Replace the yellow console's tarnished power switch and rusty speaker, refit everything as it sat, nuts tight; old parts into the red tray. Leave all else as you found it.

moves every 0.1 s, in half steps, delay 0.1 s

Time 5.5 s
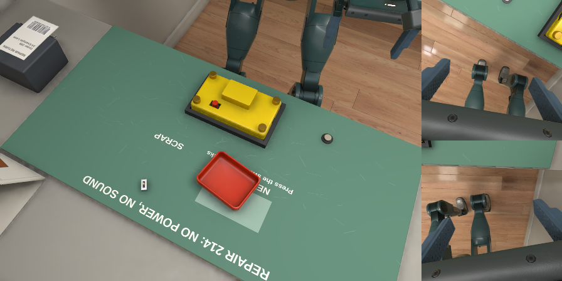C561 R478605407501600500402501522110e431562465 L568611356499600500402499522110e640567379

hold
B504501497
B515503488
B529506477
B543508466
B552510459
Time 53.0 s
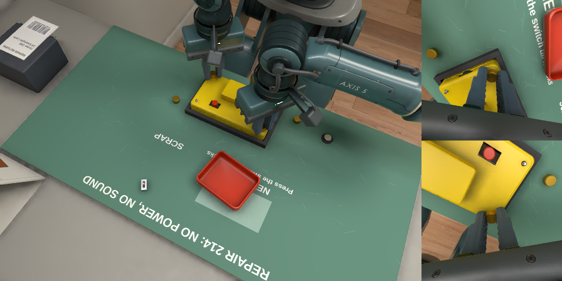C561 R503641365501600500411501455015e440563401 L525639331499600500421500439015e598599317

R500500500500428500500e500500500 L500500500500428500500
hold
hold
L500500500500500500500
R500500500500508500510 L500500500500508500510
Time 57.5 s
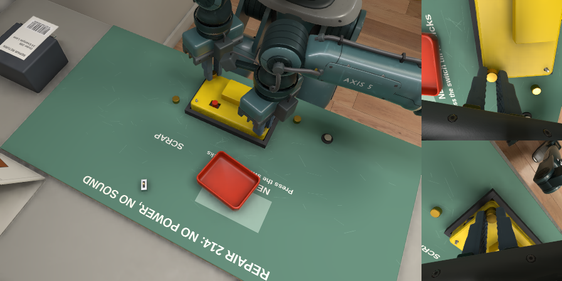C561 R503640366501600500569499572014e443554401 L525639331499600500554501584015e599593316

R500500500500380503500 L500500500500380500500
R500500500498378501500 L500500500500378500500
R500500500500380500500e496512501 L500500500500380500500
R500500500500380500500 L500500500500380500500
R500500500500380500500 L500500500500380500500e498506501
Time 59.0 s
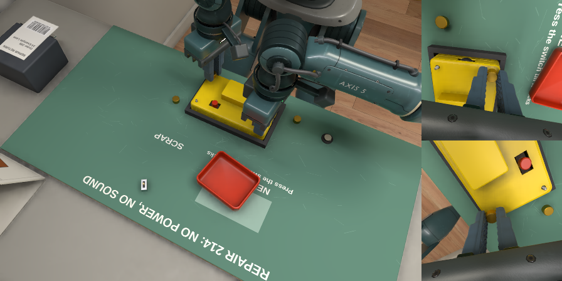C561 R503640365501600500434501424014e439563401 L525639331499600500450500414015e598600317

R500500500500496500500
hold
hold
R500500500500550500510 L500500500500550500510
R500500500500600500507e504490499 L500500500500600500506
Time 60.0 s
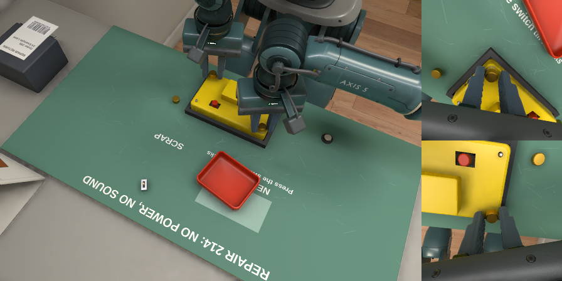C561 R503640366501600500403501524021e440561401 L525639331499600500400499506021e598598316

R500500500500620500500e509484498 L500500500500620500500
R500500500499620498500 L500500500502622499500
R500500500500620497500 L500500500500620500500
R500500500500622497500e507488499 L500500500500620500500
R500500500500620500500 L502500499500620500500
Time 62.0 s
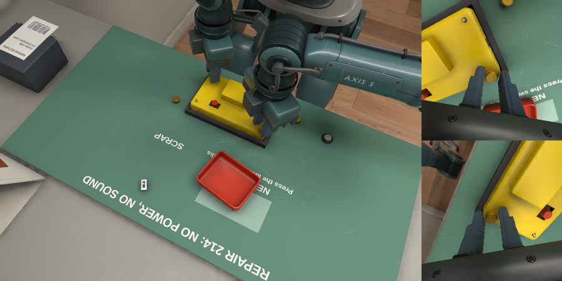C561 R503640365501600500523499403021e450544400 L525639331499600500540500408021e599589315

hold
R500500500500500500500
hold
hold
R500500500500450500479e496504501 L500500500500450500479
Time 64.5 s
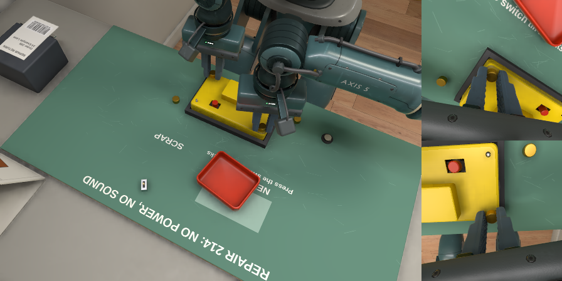C561 R503640365501600500400501509015e440561401 L525639331499600500401499490015e598598316

R500500500498380501500 L500500500500380500500e501508502
R498500501501380502500 L500500500500380500500
R498500501501388502500 L500500500500388500500
R498500501500428503500 L500500500500428500500
L500500500500474500500
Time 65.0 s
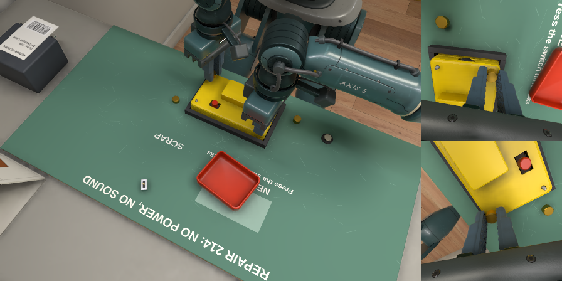C561 R503640365501600500437501423015e439564401 L525639331499600500452500412015e598600317

R500502500500496500500
hold
hold
R500502500500550500510e504490499 L500500500500550500510
R500502500500600500506 L500500500500600500506
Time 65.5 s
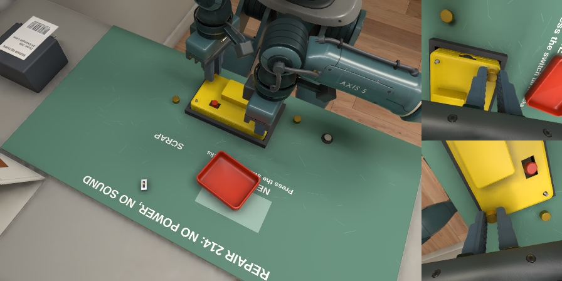C561 R503640365501600500435501424015e439564401 L525639331499600500450500413015e598600317

R500500500500620500500 L500500500500618500500
R500498500500620500500e504488499 L500500500500620500500e502482496
R500500500499620498500 L500500500500622500500
R500500500499622498500e504484502 L500500500500622500500
R500500500499622498500 L500500500500620500500
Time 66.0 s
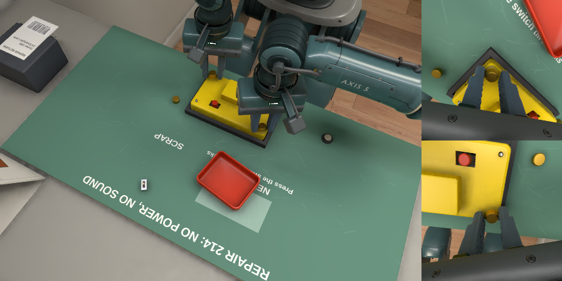C561 R503641366501600500406501534021e441560401 L525639331499600500401499516021e598596316

R500498500500622500500 L500500500500620500500
R501500502502620499500e504490499 L500500500500620500500
R500500500500620497500 L500500500500622500500
R500500500499620498500 L502500499500620500500
R500500500500622500500e507484499 L500500500500622500500e502486499
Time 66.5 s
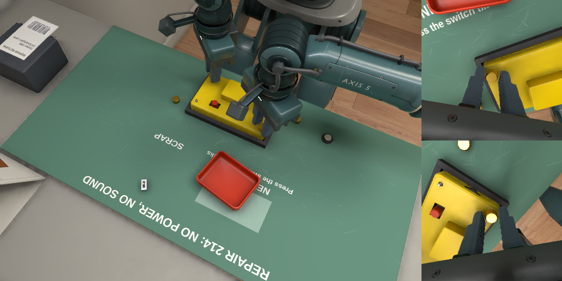C561 R503640366501600500491500600021e441558401 L525639331499600500472500596021e599595316

R502500499500620500500 L500500500500620500500
R500500500500620500500 L500500500500620500500
R500500500500622500500e507484499 L500500500500622500500
R500500500499620498500 L499500498500620500500
R500500500499620498500e508480501 L500500500500620500500
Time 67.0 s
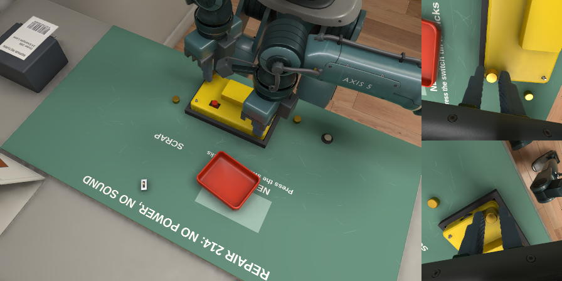C561 R503640366501600500586499551021e444553401 L525639331499600500575500566021e599592315

R500500500500620500500 L500500500500620500500
R500500500500620500500 L500500500500620500500
R500500500499620498500e511480501 L500500500500620500500
R500500500500620497500 L500500500500622500500
R500500500502622499500 L500500500501622502500e502488499
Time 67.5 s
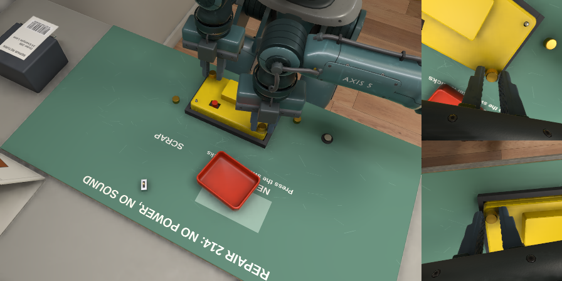C561 R503640366501600500584499445021e446548401 L525639331500600500592500462021e599591315

R500500500500622500500 L500500500501620502500
R500500500500620500500e520472499 L500500500500622500500
R501500502500618500500 L500500500500620500500
R500498500500614500500 L500500500500612500500
R500500500500572500500 L500500500500570500500
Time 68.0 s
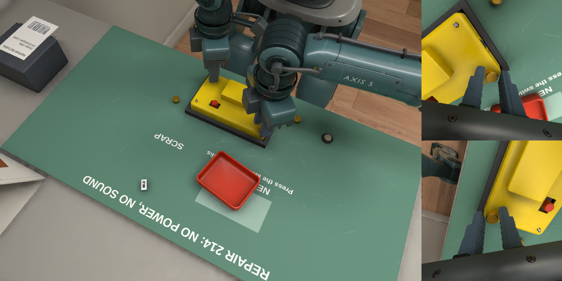C561 R503640366501600500489500401021e451542400 L525639331500600500508500400021e599589315

L500500500500528500500
R500500500500504500500
hold
hold
R500500500500450500479 L500500500500450500479
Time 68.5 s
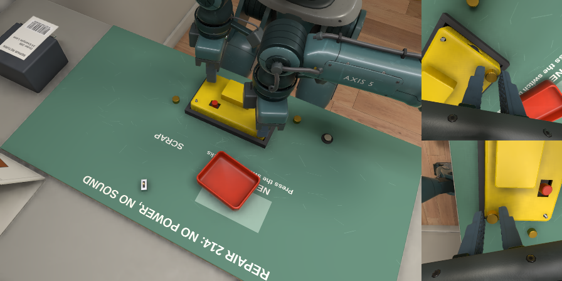C561 R503640366501600500477500403021e452541400 L525639331500600500496500400021e599589315

R500500500500400500500 L500500500500400500500
R500500500500380500500 L500500500500380500500e500500500
R500500500500378500500 L500500500500378500500
R500500500500378500500e487520501 L500500500500378500500
R499500498500380500500 L500500500500380500500
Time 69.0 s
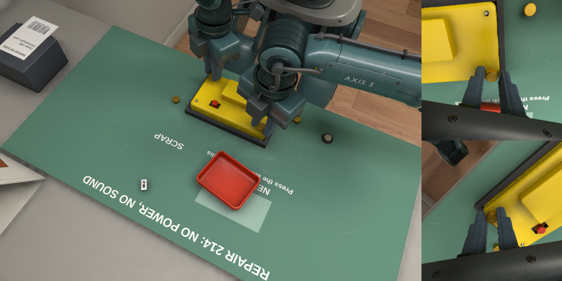C561 R503640366501600500572499431015e447548401 L525639331499600500584501445016e599590315

R499500498498378501500 L500500500500380500500
R500500500500380503500 L500500500500380500500
R502500499500380503500e495514497 L498500501500378500500e497502500
R502500499500380500500 L498500501500378500500
R502500499500380500500 L498500501500380500500
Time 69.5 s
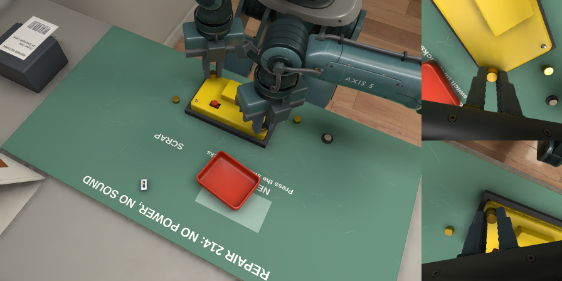C561 R503640366501600500594499535015e444553401 L525639331499600500585501552015e599591315

R502500499500378500500e494514500 L498500501500380500500
R502500499500378500500 L498500501502380499500
R502500499500380500500 L498500501500380500500
R502500499500380500500e494512500 L498500501500380500500e498504501
R502500499500378500500 L498500501500378500500
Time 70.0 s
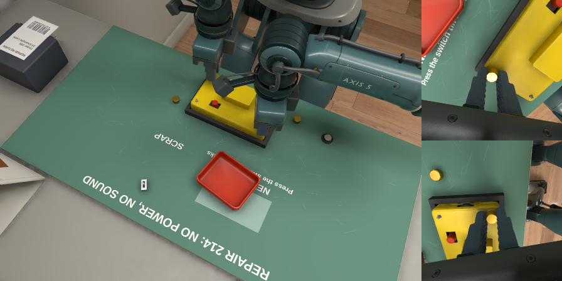C561 R503640366501600500509500600015e442557401 L525639331500600500490500600015e599594316

R502500499500380500500 L498500501500380500500
R500500500500380500500e497510500 L498500501500380500500
R500500500500380500500 L500500500500378500500
R500502500500380500500 L500500500500380500500e498506501
R500500500500378503500 L499500498500380500500
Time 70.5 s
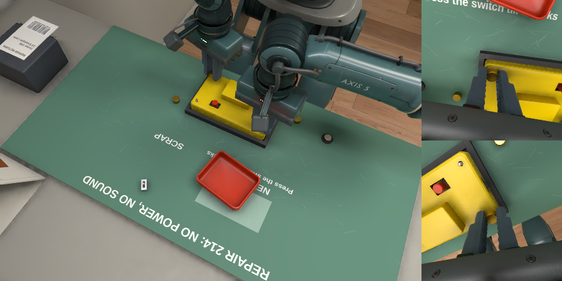C561 R503640365502600500415501552015e440560401 L525639331500600500406500535015e598596316

R500500500500378503500e499508498 L499500498500378500500
R500502500501380502500 L500500500500380500500
R498502501500380500500e497506503 L500500500500378500500
R498500501500380500500 L500500500500380500500e501506502
R498500501500388503500 L500500500499388498500
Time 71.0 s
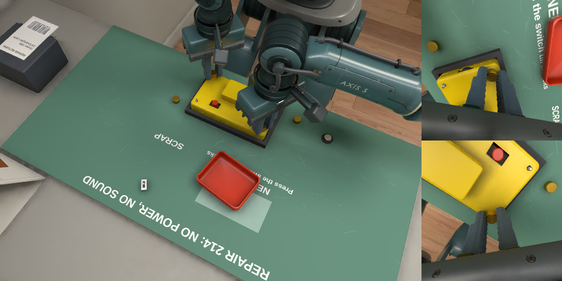C561 R503640365501600500417501445015e440562402 L525639331499600500428500430015e598599317

R500496500501430502500 L500494500499430498500
R500490500500474500500 L500490500500474500500
L500492500
R500496500
hold
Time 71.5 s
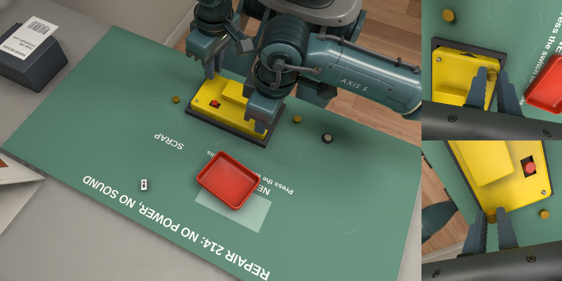C561 R503639366501600500438500421015e439563402 L525637331499600500454500411015e598599317

hold
R493490504500524500500 L507490496500524500500
R485484508500550500500 L515482492500550500500
R478486511500574500500 L522484486500574500500e527464492
R474492512502592499500 L528492483500592500500e536462493
R471496515502602499500 L531496484500602500500e534476497
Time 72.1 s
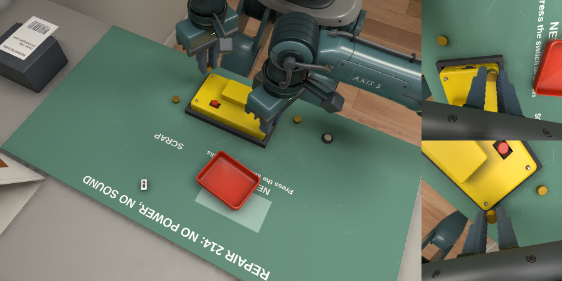C561 R498636368501600500407501462015e437561407 L530635329499600500416499446015e603593315

R471500515500602500500e487488530 L531500484500602500500e534490499
R471506515500602500500e488492529 L531506484502602499500
R474512512500594500500e487502525 L529512485502594499500
R481528509500564500500e491512511 L519528491500564500500
R491544505500530500500e496518495 L509544495500532500500
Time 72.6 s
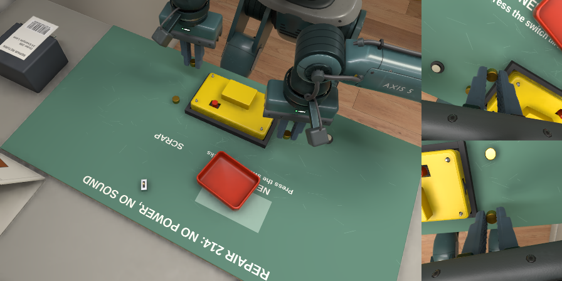C561 R491639371501600500410501544015e433560413 L537637325500600500403500525015e611593316

R498548501500510500500e499522487 L503550497500512500500
R500544500e501518489 L500544500
R499532498e501516492 L498532501
R500520500500500500510e500510494 L500520500500500500510
R500508500500500500508 L500508500500500500508
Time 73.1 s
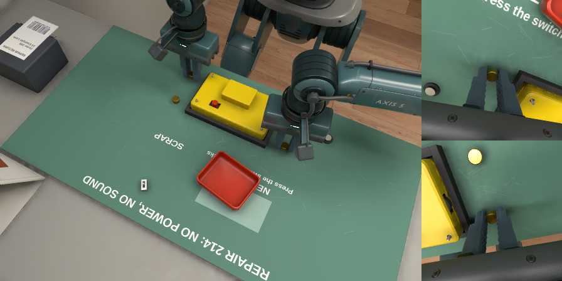C561 R491649371501600500412501548015e433565411 L537648325500600500405500531016e612597317

R500502500
L500500500
hold
hold
hold
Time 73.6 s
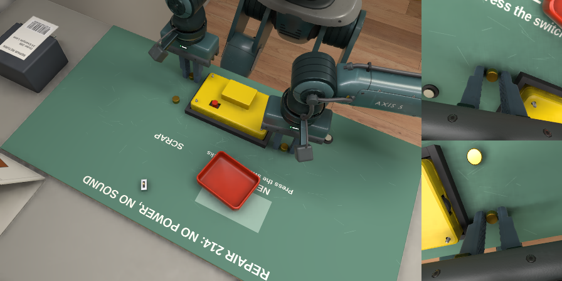C561 R491649371501600500412501548023e433565411 L537648325500600500405500531023e612598317

hold
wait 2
R500482500 L502482499501506502500
R500462500 L505464496504518507477
R501446502 L514458488507548523500
R503442500500502500540 L524462482509578537500
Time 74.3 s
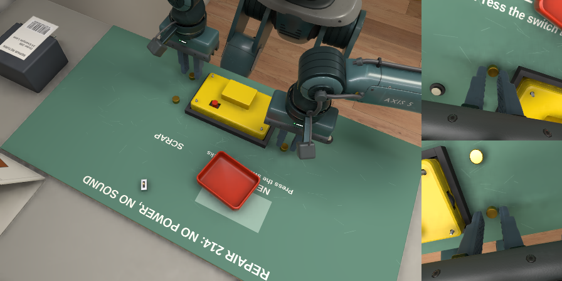C561 R491642371501600500412501548023e433562413 L539642324492600503412491546008e618596317

R514450488500524500540 L528466478505592546500
R526466472500552500540 L527472479500592548500
R537482463500570500540e531476454 L527476479492588549500
R543494458499580498540e539478447 L526476478485584553500
R547500456499588498540e542484445 L525474480482580555500
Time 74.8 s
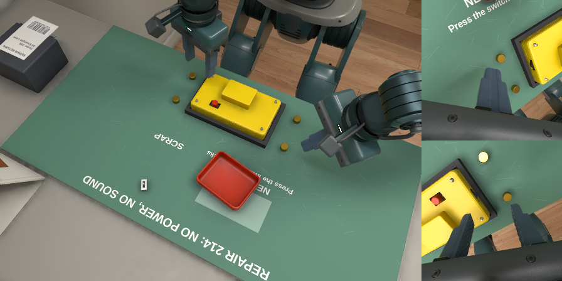C561 R499634364501600500444501583061e439555405 L546634318459589521484470594000e641596326

R549502452500594497540e549486444 L525474480476576558500
R550502451502598499540 L523474480472570559500e542524535
R550500451500598500500 L520482483475554548500e524534527
R546500455499590498500 L513490491482536531500
R535502467499568498500 L506494498490518516500
